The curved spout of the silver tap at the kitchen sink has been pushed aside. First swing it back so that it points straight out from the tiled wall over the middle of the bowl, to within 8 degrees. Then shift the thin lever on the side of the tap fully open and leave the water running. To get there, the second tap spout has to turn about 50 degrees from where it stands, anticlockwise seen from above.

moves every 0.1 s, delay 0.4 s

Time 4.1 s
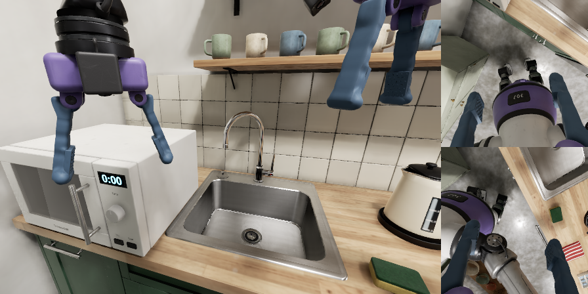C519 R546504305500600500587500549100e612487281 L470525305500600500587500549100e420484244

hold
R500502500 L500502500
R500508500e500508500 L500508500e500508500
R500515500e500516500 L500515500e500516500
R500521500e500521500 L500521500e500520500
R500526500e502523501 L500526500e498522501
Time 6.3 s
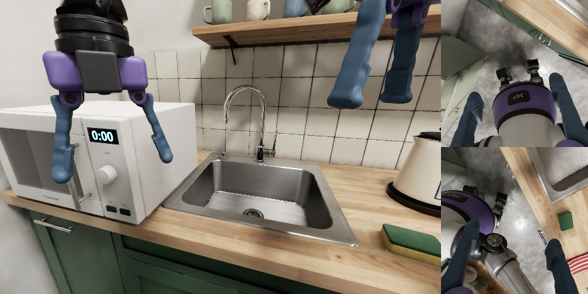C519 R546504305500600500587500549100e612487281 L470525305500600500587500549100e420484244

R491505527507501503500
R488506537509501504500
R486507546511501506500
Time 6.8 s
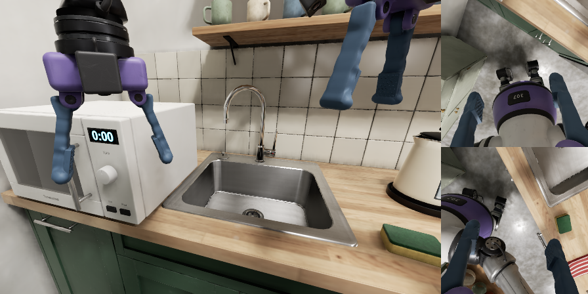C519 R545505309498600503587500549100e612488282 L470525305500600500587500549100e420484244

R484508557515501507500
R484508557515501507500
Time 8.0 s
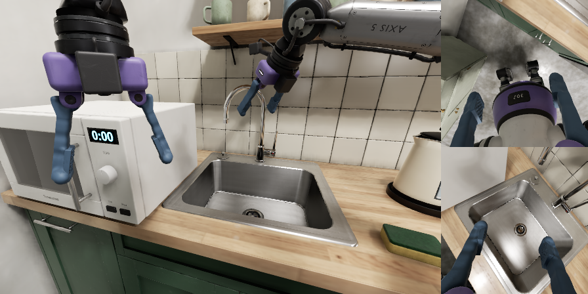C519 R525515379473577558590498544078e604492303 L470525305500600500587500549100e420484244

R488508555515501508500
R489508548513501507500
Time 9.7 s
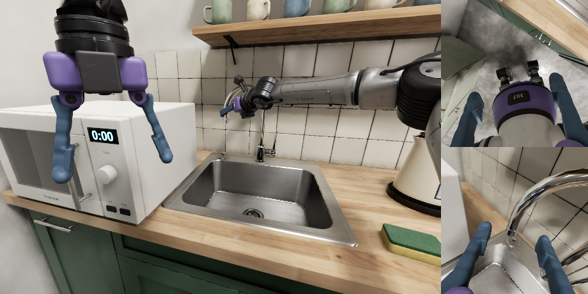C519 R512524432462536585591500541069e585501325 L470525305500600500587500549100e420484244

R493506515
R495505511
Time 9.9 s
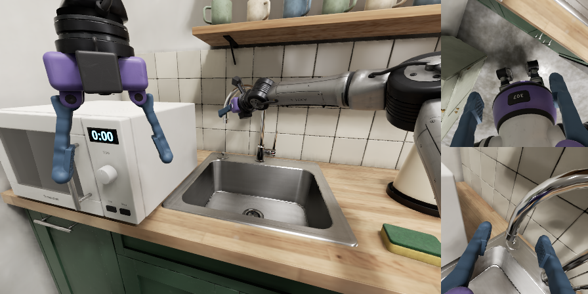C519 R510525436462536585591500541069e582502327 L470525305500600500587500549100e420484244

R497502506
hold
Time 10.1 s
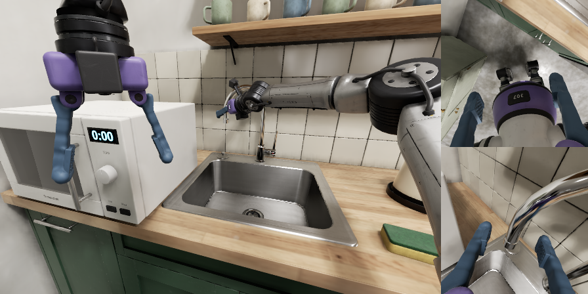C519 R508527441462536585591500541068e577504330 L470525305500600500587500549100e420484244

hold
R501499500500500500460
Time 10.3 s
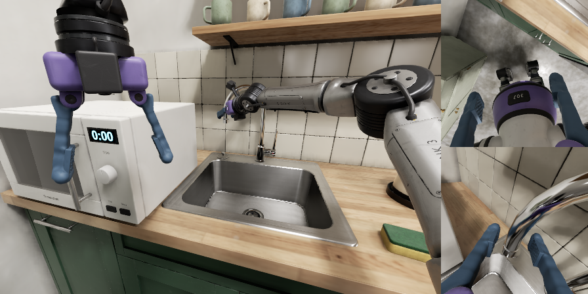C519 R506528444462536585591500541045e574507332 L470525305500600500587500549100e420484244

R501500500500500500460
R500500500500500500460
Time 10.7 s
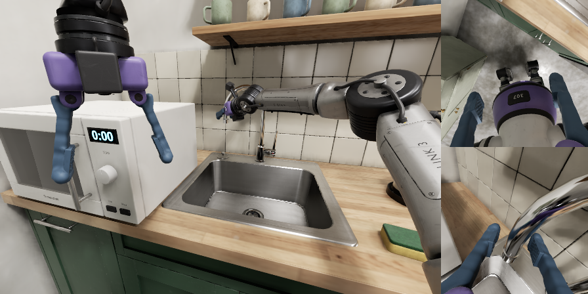C519 R505529446462536585591500541045e572508333 L470525305500600500587500549100e420484244

hold
hold
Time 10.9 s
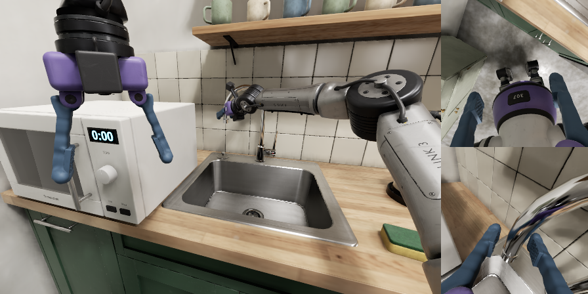C519 R505529446462536585591500541035e572508333 L470525305500600500587500549100e420484244

hold
R503500495500499500500
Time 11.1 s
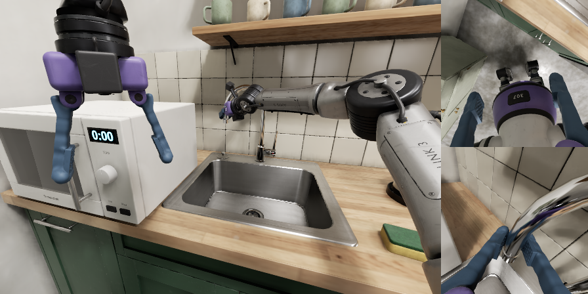C519 R505528446462536585591500541019e572508333 L470525305500600500587500549100e420484244

R506500488500498500500
R510499483500498500500
R514499479500497500500
R518499477500497500500
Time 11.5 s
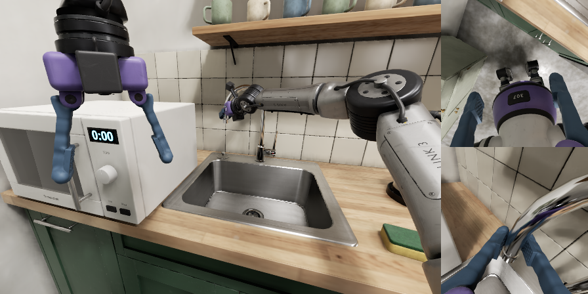C519 R505528446462536585591500541019e572508333 L470525305500600500587500549100e420484244

R521499476500496500500e536501486
R523499477500496500500e537506487
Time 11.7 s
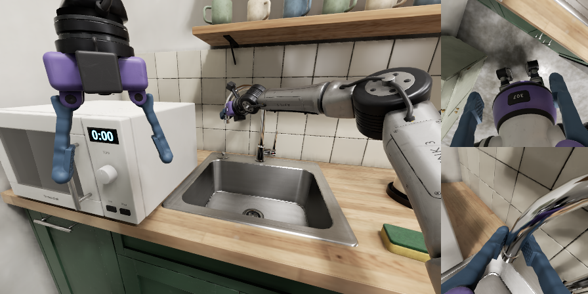C519 R507529443460536585591500542019e575506332 L470525305500600500587500549100e420484244

R524499479500496500500
R526499482500497500500
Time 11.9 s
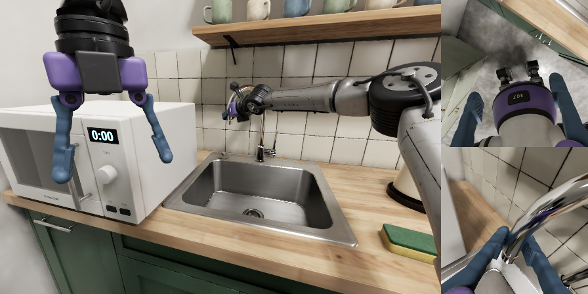C519 R509529439458536584590500545018e581505329 L470525305500600500587500549100e420484244

R527499484500497500500
R527499486500497500500
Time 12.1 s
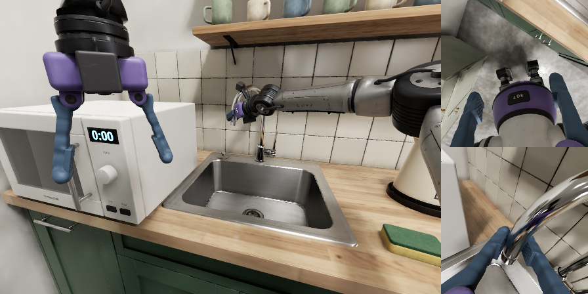C519 R514529433456536582588500547017e589505326 L470525305500600500587500549100e420484244

R526499489500497500500
R521499493
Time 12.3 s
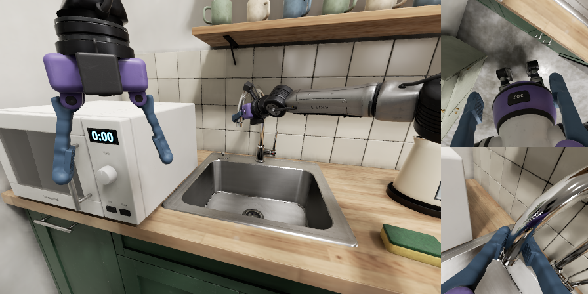C519 R519529428453536580586500551016e597507323 L470525305500600500587500549100e420484244

R515499496500499499500
R508499498
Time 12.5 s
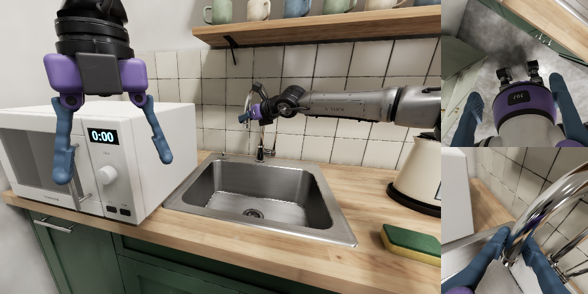C519 R523529425451536579585501553015e604510320 L470525305500600500587500549100e420484244

R503499499500500500500
hold
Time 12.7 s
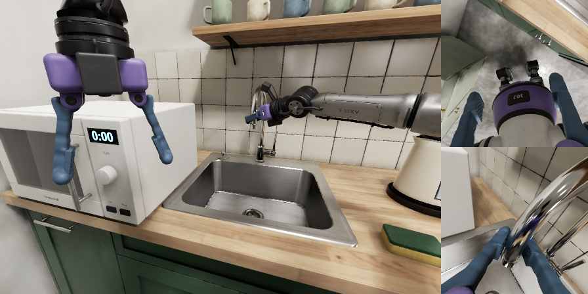C519 R530529422448536578583501556014e610514318 L470525305500600500587500549100e420484244

hold
hold
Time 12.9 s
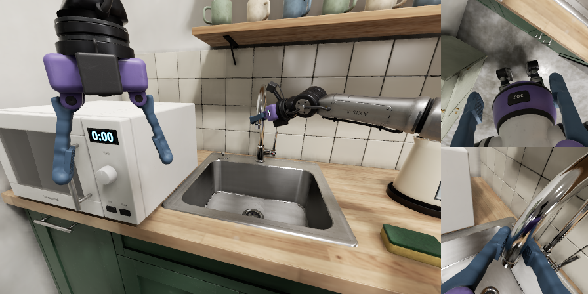C519 R533529421447536577582500557014e613517316 L470525305500600500587500549100e420484244

hold
R500498500
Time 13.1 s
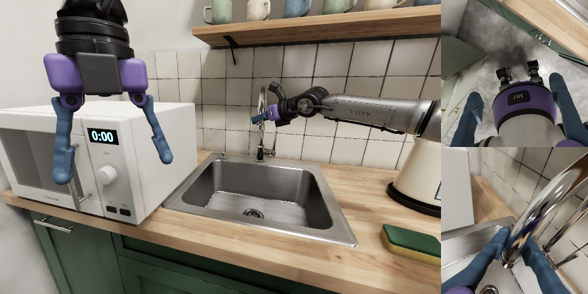C519 R534529421447536577582500557014e613517316 L470525305500600500587500549100e420484244

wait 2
R501498500500501500540
R501498500500501500540
R501498500500500500540
R500499499500500500540
R500502500500500500520
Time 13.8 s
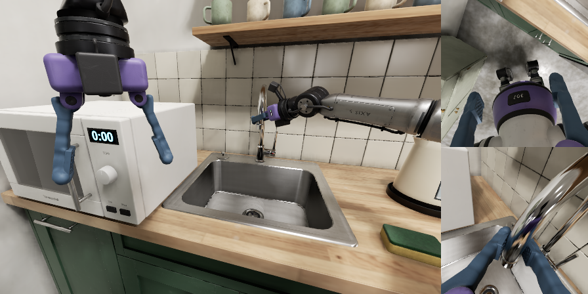C519 R534529421447536577582500557014e613517316 L470525305500600500587500549100e420484244

hold
R502501497
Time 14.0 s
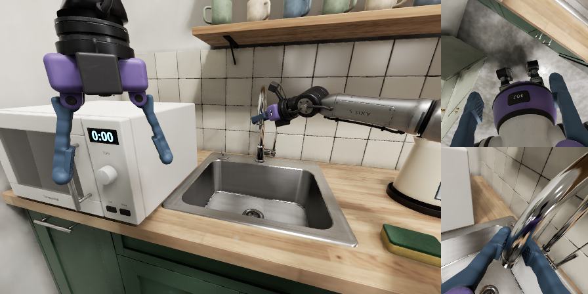C519 R534529421447536577582500557017e613517316 L470525305500600500587500549100e420484244

R506502490
R514504483
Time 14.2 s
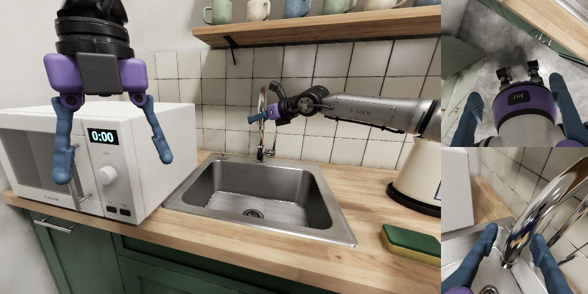C519 R534528421447536577582500557057e613517316 L470525305500600500587500549100e420484244

R523507476500501500500
R532510475499504500500
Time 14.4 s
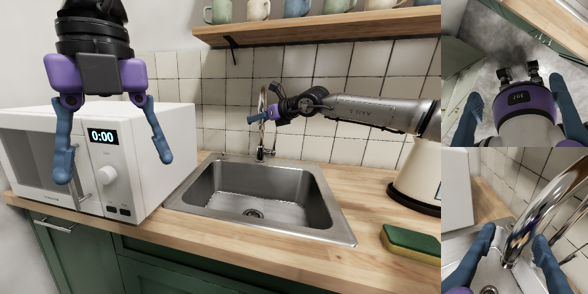C519 R534529421447536577582500557058e613517316 L470525305500600500587500549100e420484244

R540513479499508500500
R543514493498512501496
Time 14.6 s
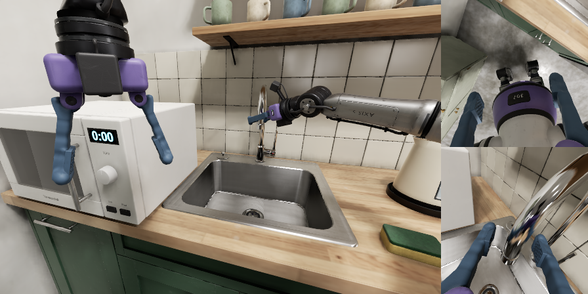C519 R535529419447536577582500557058e615518315 L470525305500600500587500549100e420484244

R542512512498516501500
R536510527498518501487
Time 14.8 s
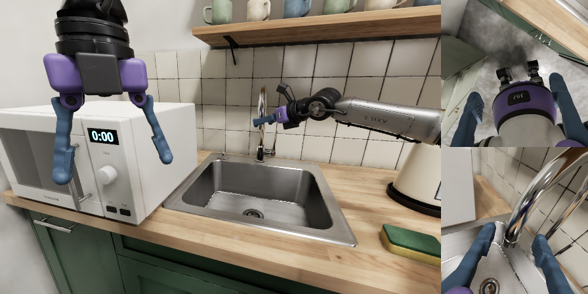C519 R541530414448536577583500556058e621524311 L470525305500600500587500549100e420484244

R527510535497519501500e491470508
R518512541497519500492e481454515
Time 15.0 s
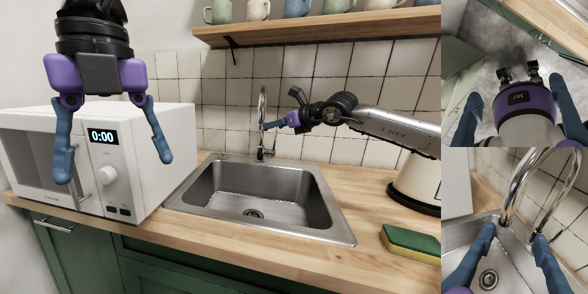C519 R549533409452536580586500551058e627536308 L470525305500600500587500549100e420484244

R510515546498518500500
R504516547499515501500
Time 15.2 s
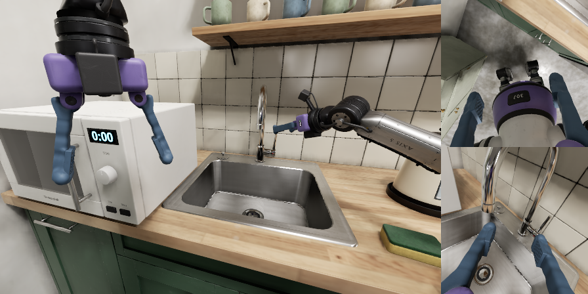C519 R558536411461536585591502541054e628543307 L470525305500600500587500549100e420484244

R500518548499512501500
R497519547499508500500
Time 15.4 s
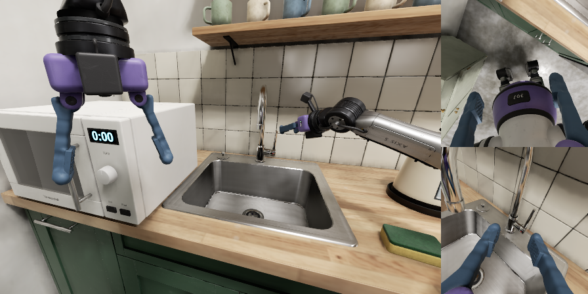C519 R565538419473538588596504528045e627537308 L470525305500600500587500549100e420484244

R495519544
R496517537
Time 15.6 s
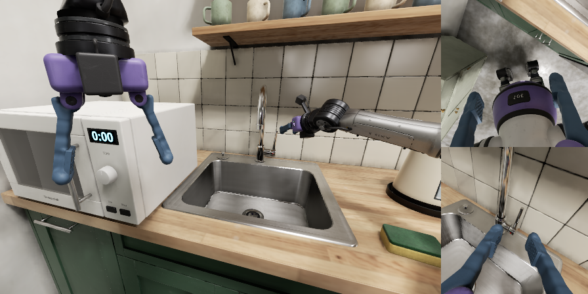C519 R567541429485540591599504514037e620525313 L470525305500600500587500549100e420484244

R497513529
R498510522
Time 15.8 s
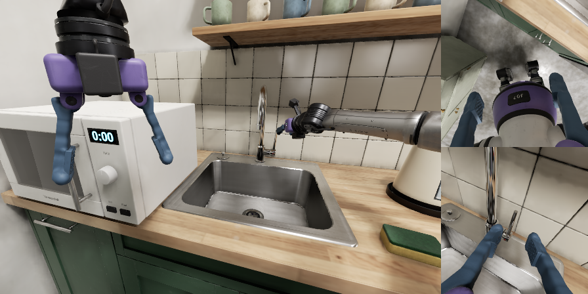C519 R568544437492540591600505507037e611519320 L470525305500600500587500549100e420484244

R498508517
R499505512
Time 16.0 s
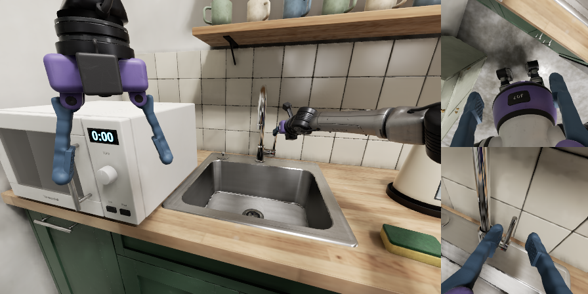C519 R567548447496541591600505502037e601517326 L470525305500600500587500549100e420484244

hold
hold
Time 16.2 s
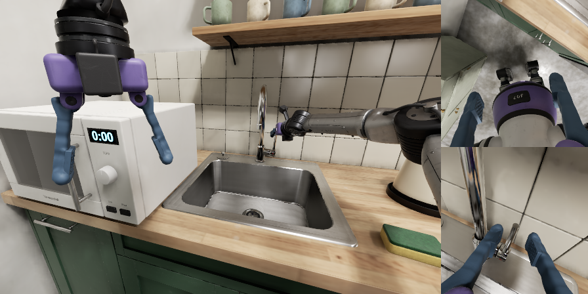C519 R566552456496541591600505502037e594518331 L470525305500600500587500549100e420484244

hold
R499500500500500501463
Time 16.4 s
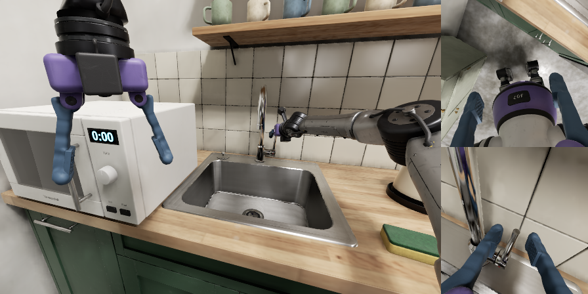C519 R566554460496541591600505502037e590520333 L470525305500600500587500549100e420484244

hold
R500500500500500500500
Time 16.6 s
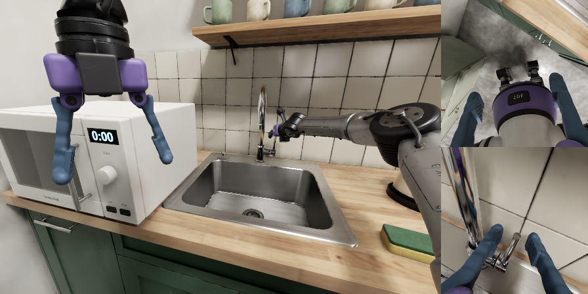C519 R566554461496541591600505502037e589521334 L470525305500600500587500549100e420484244

hold
hold
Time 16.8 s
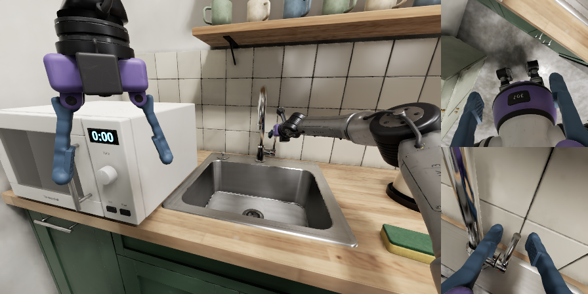C519 R566554461496541591600505502037e589521334 L470525305500600500587500549100e420484244

hold
hold
